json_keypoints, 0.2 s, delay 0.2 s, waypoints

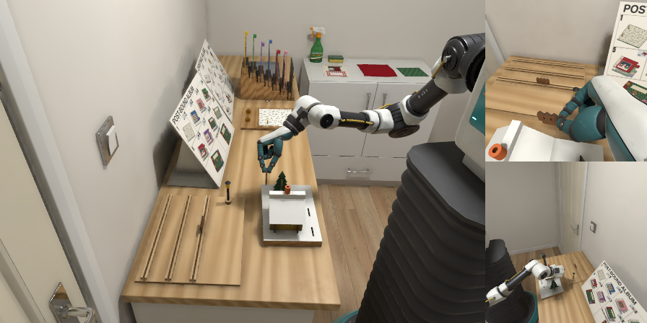R 465 -287 162, 18 54 -82, 96 -29 2, 0, tips 15 41 124, 16 54 126, 7 45 63, -10 43 56, -22 42 51. Base. Camera 643 588 810, -10 -81 -57, -99 11 0
{"arm": {"points": [443.6, -352.6, 260.1, 455.4, -284.3, 161.6, 474.6, -290.1, 161.9], "thumb": [15.0, 40.8, 124.1], "index": [16.2, 54.4, 125.6], "middle": [6.6, 44.7, 63.1], "ring": [-9.8, 43.2, 55.5], "little": [-22.1, 42.1, 50.9]}, "base": [0.0, 0.0, 0.000]}

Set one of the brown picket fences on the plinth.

{"arm": {"points": [352.4, -362.7, 239.8, 363.5, -293.8, 141.6, 383.2, -299.7, 141.8], "thumb": [17.5, 53.5, 119.3], "index": [18.2, 41.1, 120.5], "middle": [6.6, 44.7, 63.0], "ring": [-9.9, 43.0, 55.6], "little": [-21.8, 42.1, 50.9]}, "base": [0.2, 0.4, 0.000]}
